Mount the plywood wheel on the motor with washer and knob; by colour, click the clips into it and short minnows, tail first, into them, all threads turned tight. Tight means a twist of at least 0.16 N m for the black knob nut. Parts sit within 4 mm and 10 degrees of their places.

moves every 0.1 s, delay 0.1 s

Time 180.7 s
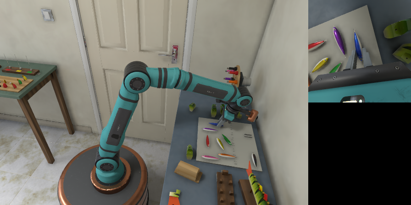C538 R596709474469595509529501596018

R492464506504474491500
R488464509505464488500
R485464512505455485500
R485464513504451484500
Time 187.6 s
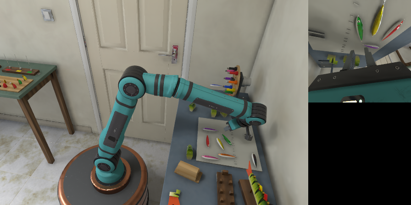C538 R602697450480584550408501462029

R499520483
hold
hold
hold
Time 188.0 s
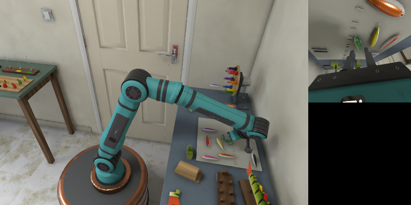C538 R602703444480582554406500466029

hold
hold
R500499501
R500499502
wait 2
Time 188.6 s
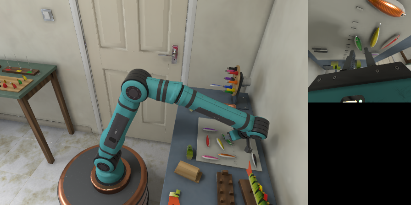C538 R602703444480582554406500466029

hold
hold
R499506499500500500505
R499513498
R499517498500499500500
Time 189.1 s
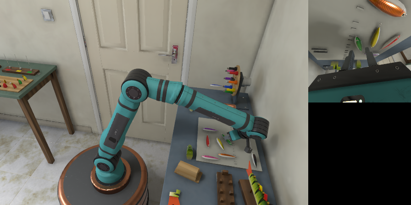C538 R602704445480582554406500466034

R499516499
R499511500
hold
hold
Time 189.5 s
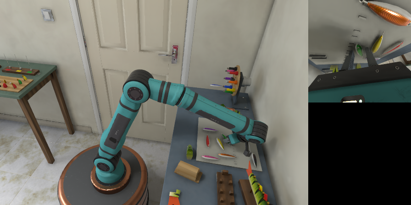C538 R602710444480582554406500465034

hold
hold
R499499500500500500466
hold
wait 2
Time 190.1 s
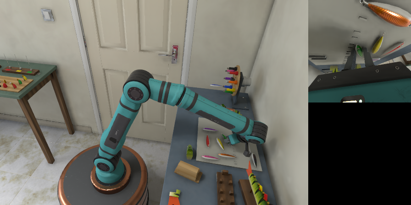C538 R602710444480582554406500465019

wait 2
R499492500
R499484501499501500500
R498474507496504502500
R498467515491509503500
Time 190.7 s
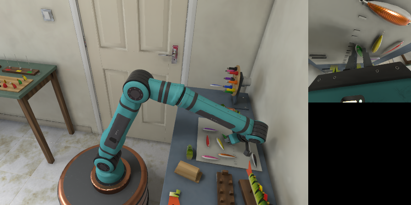C538 R602708444480582554406500465018

R497464528484517504500
R496463538478524505500
R494463547475530503500
R494463551475534501500
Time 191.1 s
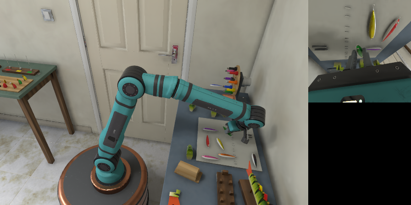C538 R601698451483588544402491481018

R494462553477537497500
R495461553480538494500
R495461554483539490500
R494462554487540487500
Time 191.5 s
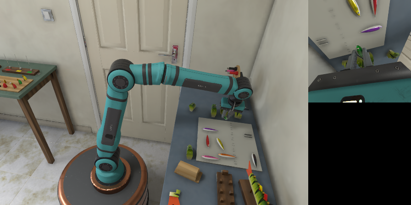C538 R600686468497598521403492524018

R494468556490540485500
R494475557493540484500
R494488558496540484500
R494500557499539484500
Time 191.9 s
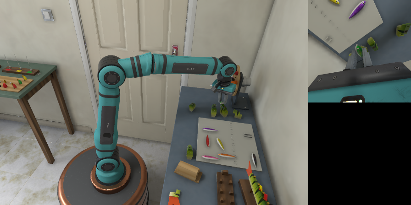C538 R598675487517598504424511564018

R493510556502537484500
R493516555504535484500
R494519555506533483500
R494520554508531483500
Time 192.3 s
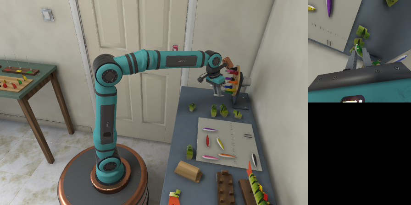C538 R596677506533594492461521590018

R494520554511530482500
R494519553513528482500
R497517548514525484500
R502514540514520486500
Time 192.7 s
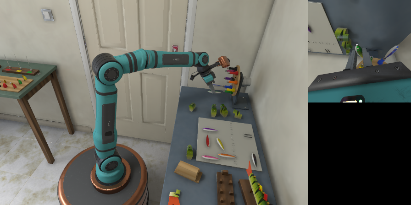C538 R595684524548587487498515599018

R508510526511514490500
R512505514507508494500
R510502506504504497500
hold
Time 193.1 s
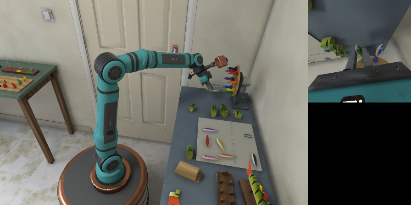C538 R597688534556582488518501598018

hold
R499498499
hold
hold
hold
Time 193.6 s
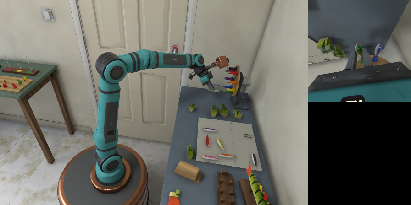C538 R599689535557581489519500598018

hold
R498498498
hold
hold
R499498499
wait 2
R500498499
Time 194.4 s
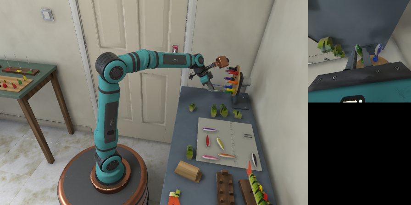C538 R598689535557581489519500598018

R503498499
R505498499
R506499499
R506499498
R506498498
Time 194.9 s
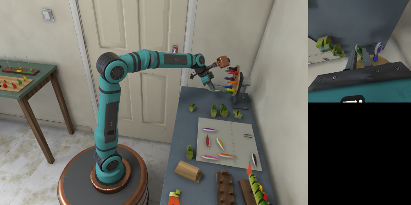C538 R600689535557581489519500598018

R506498497
R506498498
R506498498
R504498498500500499500
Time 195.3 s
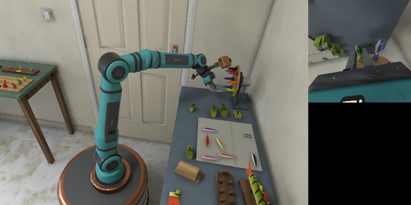C538 R602689534557581489519500598018

R503499499
R501499500
R498499500
hold
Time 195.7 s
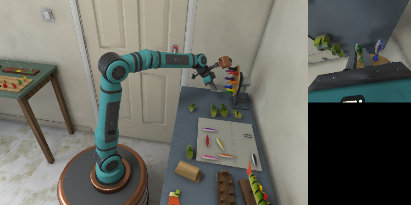C538 R602688534557582489520500598018

R498499500
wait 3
R498498500
hold
hold
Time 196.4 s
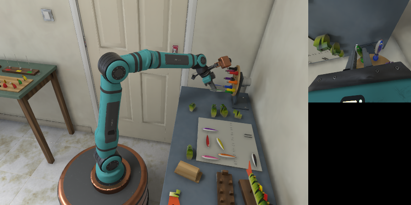C538 R602689534557581489520500598018

hold
R498498499500500500511
R499499499
hold
R498498499
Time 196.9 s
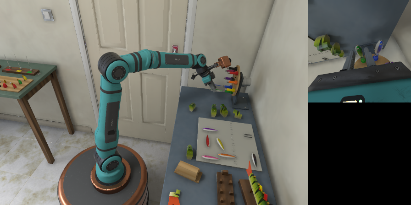C538 R602689534557581489520500598029

R493494500
R485488499
R473476489501502499500
R465466475503505498500
R466464451505510498500
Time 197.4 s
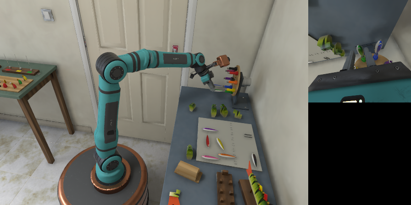C538 R598686534557581488520500598029

R474470432506516499500
R490486418505521501500
R503502413504524503500
R513513411503525505500
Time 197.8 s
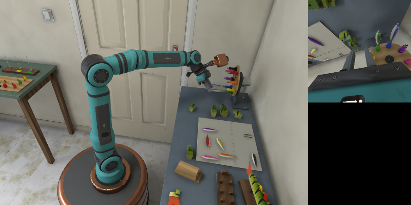C538 R590676515557581485535493594029

R517518410503526506500
R517520409503527506500
R516521409503529506500
R509524407505533507500
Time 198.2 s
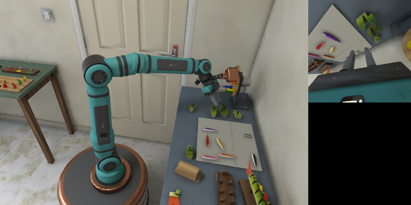C538 R595681486546585474560492579029

R501529407506537508500
R489534412507541510500
R480538423507542510500
R480539443506534509500
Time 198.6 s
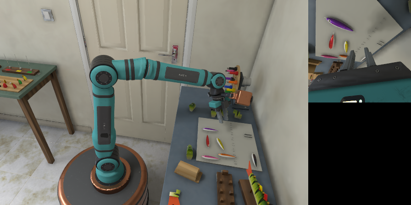C538 R596690456526591466587494550029

R484536463504524506500
R490526481502513504500
R495514492
hold
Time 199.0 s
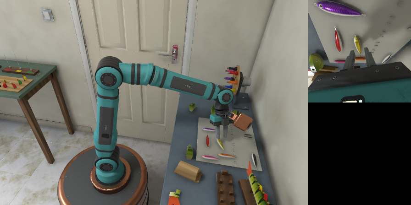C538 R591703441507594467598499519029

hold
hold
R499499499
R499503499500500500505
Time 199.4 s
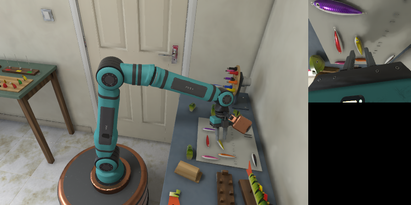C538 R590704440506594467598500518029

R499510499
R500516499500499500500
R500518499
R499514500
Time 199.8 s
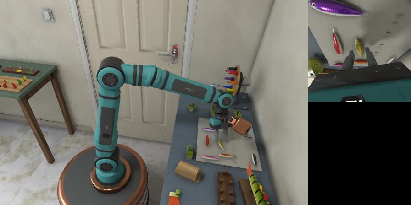C538 R590707440506594467598500518034

R499508500
hold
hold
hold
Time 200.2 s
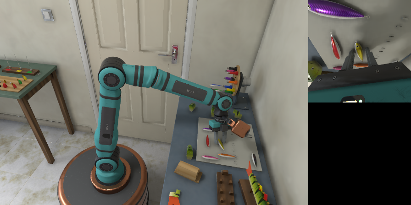C538 R591711440506594467598500519034

hold
R499499500500500500466
hold
hold
hold
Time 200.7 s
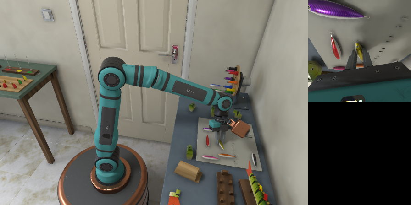C538 R591711440506594466598500519018

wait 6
R499492500
R499485503500499500500
R499476512500496500500
R500471524500491500500
R500471543501483500500
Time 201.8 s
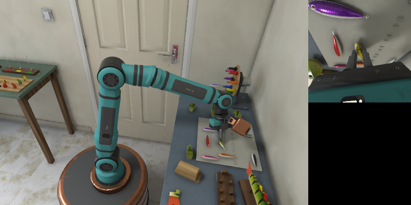C538 R590707441506594467598500520018

R500473560502475501500
R500475573502470501500
R501476580502468500500
R501476583502467500500
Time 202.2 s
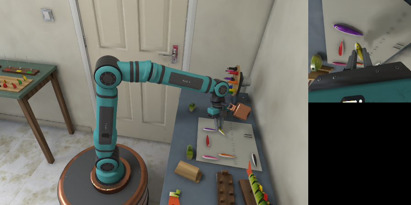C538 R591698458513594470590501543018

R500476585502466500500
R500476585501466499500
R500476585501466499500
R501476585501466498500
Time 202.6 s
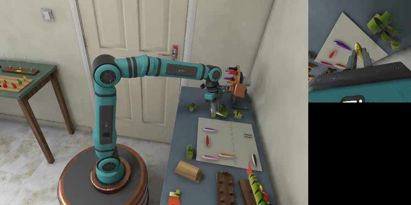C538 R591691486523595477568501573018

R501476584501467498500
R504478576501470498500
R507481564501475499500
R512486544501482499500
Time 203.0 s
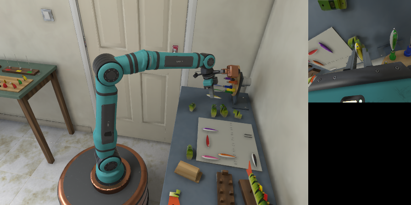C538 R592683513531594487537501593018

R514490526501489499500
R512495511
R506497504
R502498500500499499500
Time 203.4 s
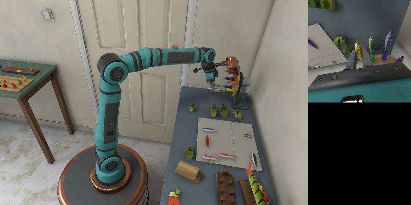C538 R596680525534594493521500598018

hold
R499498499
hold
hold
hold
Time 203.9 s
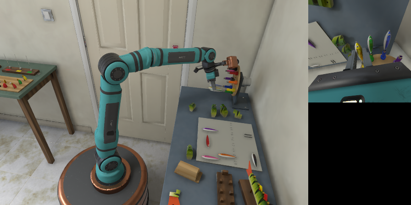C538 R597680525534594493520500598018

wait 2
R499498499
R501497498
R504497498
R505498498
R506499498
R506498497
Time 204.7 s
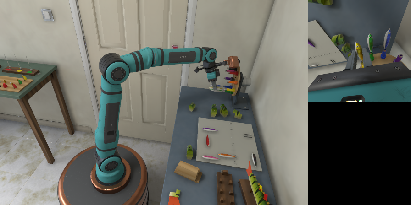C538 R598679525534594493520500598018

R506498497
R507498498
R506498498
hold
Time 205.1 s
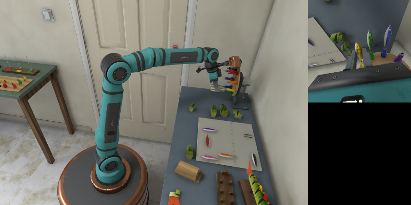C538 R601679524534594493520500598018

R501499499
R499499500
R497499500
R496499500
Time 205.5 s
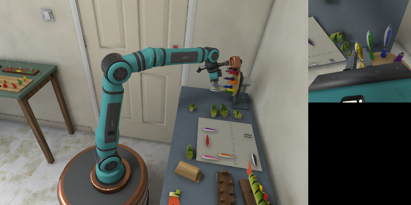C538 R601679524534594493520500598018

hold
hold
R498498499500500500511
hold
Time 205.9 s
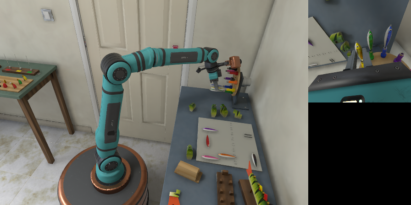C538 R601679524535594493520500598018

R499498499
R498497499
R494492500
R488484498501498500500
R486475487502496499500
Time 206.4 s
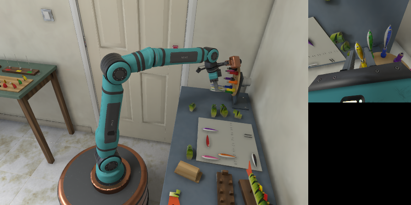C538 R600679524534594493520500598029

R486473472502494499500
R490487450502496501500
R494507433501499504500
R494525419500502506500
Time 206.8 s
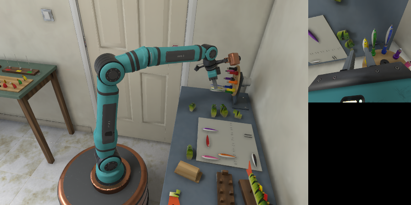C538 R596672517535594497515498599029

R490534414499503507500
R480539414499504508500
R471543418500503509500
R465546428500503509500
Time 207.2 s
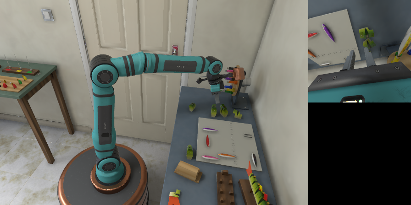C538 R594682490528596496517499599029

R464546439500502508500
R471544456500502506500
R479540471500501504500
R488528484
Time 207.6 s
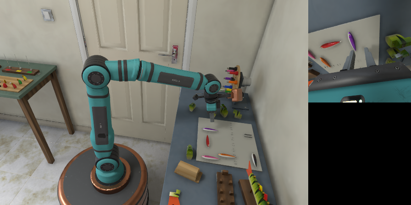C538 R583697469519598497520500598029

R494514493
hold
hold
hold
